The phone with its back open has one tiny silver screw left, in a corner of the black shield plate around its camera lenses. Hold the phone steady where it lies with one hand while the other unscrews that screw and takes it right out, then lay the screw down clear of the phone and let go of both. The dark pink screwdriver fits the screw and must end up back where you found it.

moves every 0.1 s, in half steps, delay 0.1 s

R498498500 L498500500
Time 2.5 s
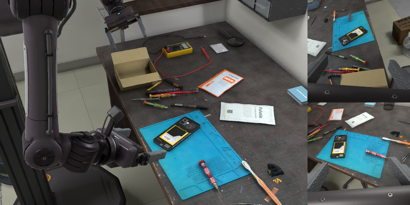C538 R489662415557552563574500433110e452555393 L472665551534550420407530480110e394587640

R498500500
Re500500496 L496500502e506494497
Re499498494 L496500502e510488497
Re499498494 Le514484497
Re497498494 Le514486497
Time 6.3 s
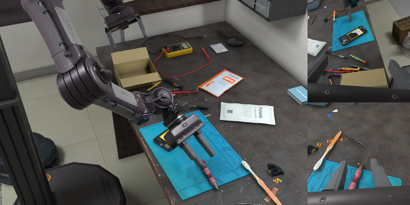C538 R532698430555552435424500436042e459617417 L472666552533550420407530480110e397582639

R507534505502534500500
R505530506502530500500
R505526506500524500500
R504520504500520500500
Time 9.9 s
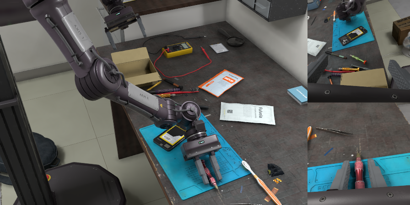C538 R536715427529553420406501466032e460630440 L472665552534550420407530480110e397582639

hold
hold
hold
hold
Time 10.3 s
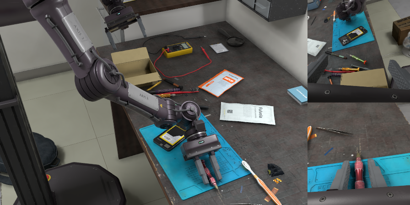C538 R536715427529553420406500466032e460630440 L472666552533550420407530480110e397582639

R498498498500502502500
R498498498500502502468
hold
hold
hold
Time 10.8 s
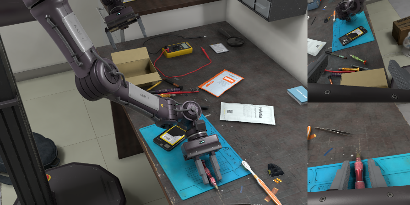C538 R536715427528553420406500467032e460630440 L472666552533550420407530480110e397582639

hold
hold
hold
hold
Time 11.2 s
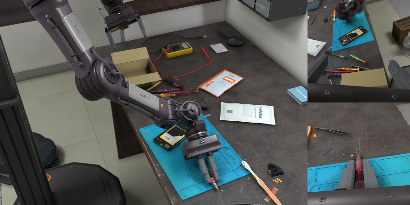C538 R536715427528553420406500467015e460630440 L472665552533550420407530480110e397582639

hold
hold
R495484509508504503500
R492466517517506504500
R490454525525510506500
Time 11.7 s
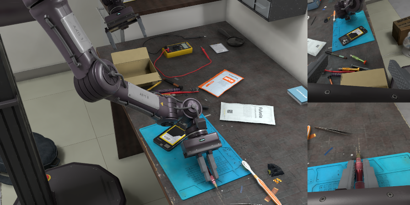C538 R535711429525559423405500469015e458629435 L472666552533550420407530480110e397582639

R487450531529512507500
R488450537531514505500
R486458544530518503500
R485468550528520499500
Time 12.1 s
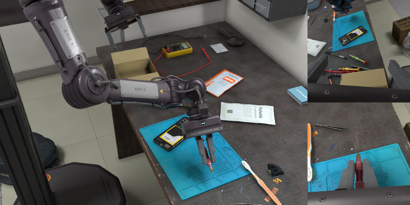C538 R532701437515576437402502480015e452630431 L472665551533550420407530480110e397582639

R485476556526522495500
R484482558524524494500
R482482560525524494500 L500500496
R484480560525524494500 L509504485492494503500
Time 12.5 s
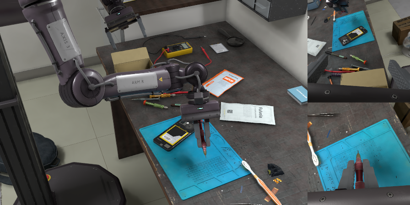C538 R529697450508587451400508498015e449633435 L472666551533550420407530480110e397583639

R484480560525524494500 L519510470484488504500
R484482560526524495500 L530516457478484506500
R486482560526522495500 L537518448475480508460
R486480560525522494500 L539518446475478506460
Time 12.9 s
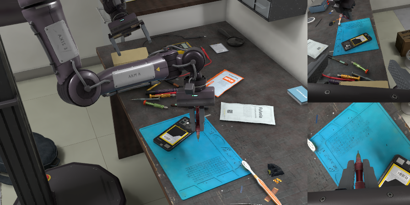C538 R526693463505595468402511518015e446636441 L479669543541539417409521465110e403592635

R486480560525524494500 L537520446475478506460
R484480560525524494500 L537520446473478507500
R486478562525524494500e492510539 L539520448473478507460
R486478562525524494500e492508541 L539520448473478509460
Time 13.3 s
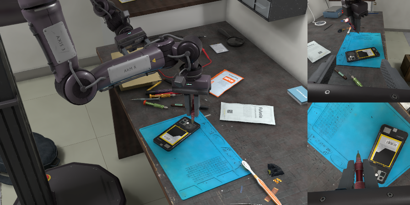C538 R523688477506599486408511538015e443639449 L488674531552525418415507448070e408606627

R488478559525522494500e486508544 L541520448473478509464
R487480557526522495500e482508544 L539520448473478507500
R487480555524522496500 L537520448473478507500
R487480550522520494500 L539520450473478509500
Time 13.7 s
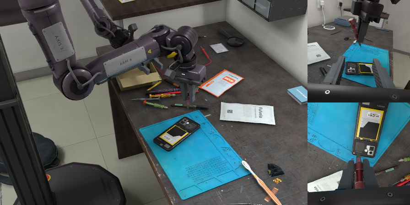C538 R521684490509600504416505555015e439641457 L497678519564511424425489435035e410621613

R490482541518516494500 L539520450473478509500
R493486535514512497500 L541520450475478508500
R495490527512510499500 L543520450477480508500
R495494513 L549514449484486504500
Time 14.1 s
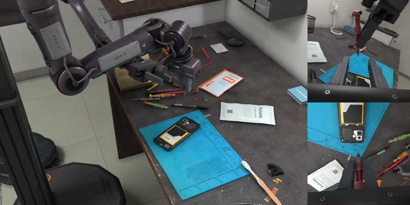C538 R519681498513598515423500564015e435641464 L507683508575501434437471428034e411632594

R496498502502502500500 L551510449
R498498500 L548506455
L541504464500500502500
L528500475
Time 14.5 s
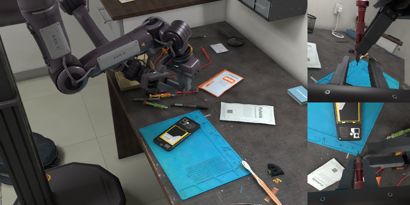C538 R519681498513598516423500564015e434641465 L518685498576500436439468428034e418634579

L519498484
L509498493
L502498498
hold
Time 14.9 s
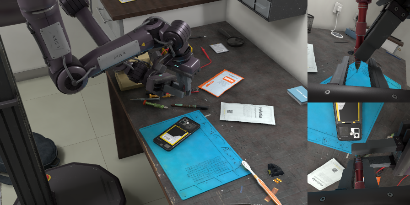C538 R519681499513598516423500564015e434641465 L521685496577500436439468428034e420633575

L496500500500500500466
hold
hold
hold
hold
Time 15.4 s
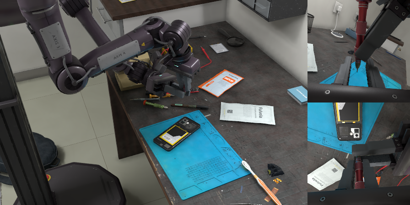C538 R519681499513598516423500564015e434641465 L521685496577500436439468427012e420633575

R498498500500500498500
hold
L496496500
hold
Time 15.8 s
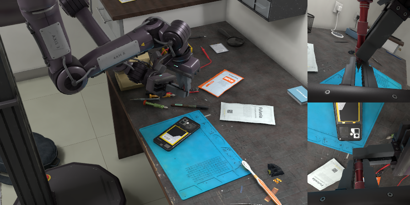C538 R519681498513598515423500564015e434641464 L520685496577500436439468427010e420634575

hold
R500500502500500500517
hold
hold
hold
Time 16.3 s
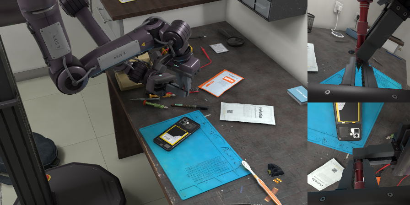C538 R519681499513598515423500564020e434641465 L521685496577500436439468428010e420633575

hold
R496498500
R496496500 L500500504506500495500
R498494502 L503500506517500486500
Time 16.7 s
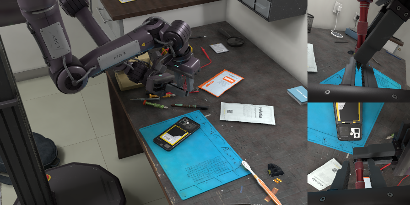C538 R519681499513598515423500564032e434641465 L520685496576500436439469427010e420633575

R500494502500500498500 L503498506524500480500
R498496502 L503498506524498478500
L503498506524500480500
L500498504524500480500
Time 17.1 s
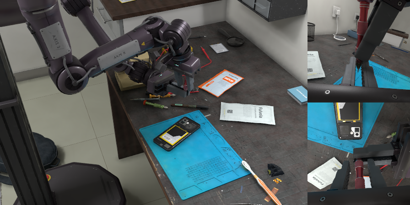C538 R519680499513598515423500564032e434641464 L521686497577500436436491424010e422632575

L503496506524500480500
R498498500 L503496506524500480500
R498500500 L501496506519500484500
R500504502 L498498502509500491500
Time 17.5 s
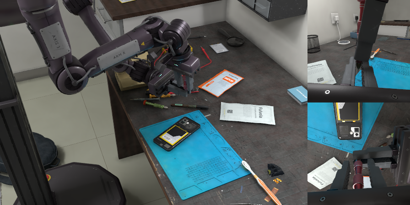C538 R519680499514598515423500564032e434641465 L522685498577500436437515424010e424631575

R498506502 L498498500502500498500
hold
hold
R496500500500500500469
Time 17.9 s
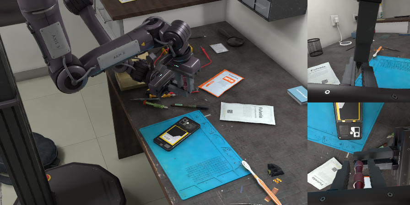C538 R520681499514598516423500564032e434641466 L523686498577500436437517424010e424631575

hold
hold
hold
hold
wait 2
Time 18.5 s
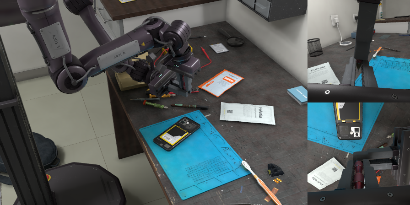C538 R520681499514598515423500564015e434641465 L523686498577500436437517424010e424631575

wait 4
L496496500
L494494501
hold
hold
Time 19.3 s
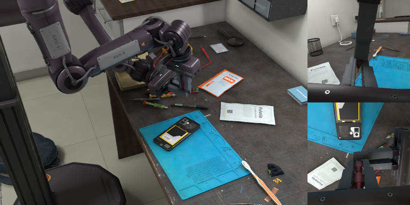C538 R520681499513598516423500564015e434641465 L522685498577501436437517424010e424631575

hold
L496494500500500498516
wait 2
L496496500
hold
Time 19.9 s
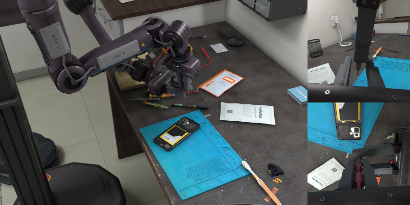C538 R520681499513598516423500564015e434641466 L522685498577500436437518424026e424631576

hold
R502502498498504502500 L485500510
R507512493496514504500 L462500524
R513522491495522507500 L451510517503502508500
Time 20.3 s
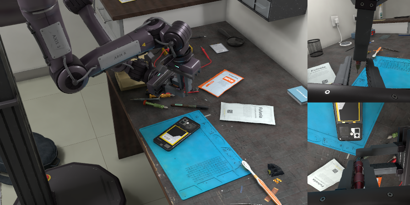C538 R521683498512598514427500568015e435641466 L519685500577500436437518424026e422632580

R515528488493526511500 L450526483508504519500
R517532484491530511500 L453536452513504529500
R518534482491532511500 L454542436517504532500
R518534482491530511500 L455544434517506532474
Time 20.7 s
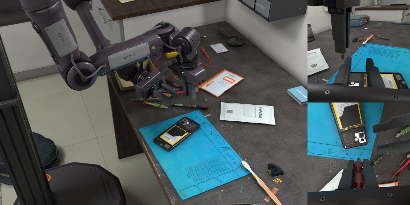C538 R525690495506600505444499583015e443639468 L508693492573521435432512427026e421631585

R517532484491528511500 L455544434517506532500
R517534486493522509500 L458540438515504531500
R517540486496512502500 L458536442515504529500
R511540489e506488546 L465538453512504525500
